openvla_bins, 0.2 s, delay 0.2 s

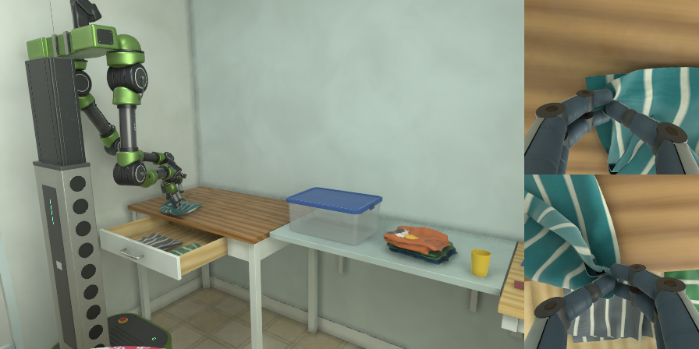R -456 163 2017, 20 87 45, 79 13 -60, 0, tips 0 -5 141, 12 7 144, -12 7 144. L -506 135 2289, 7 98 20, 77 8 -63, 0, tips 0 3 140, 12 -8 144, -12 -7 144. Base. Camera 1400, -2 -98 -20

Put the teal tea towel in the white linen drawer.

128 128 128 128 128 128 0 128 128 128 128 128 128 128 128 128 126 135 131 131 120 134 0 128 128 128 128 128 128 128 128 128 128 128 128
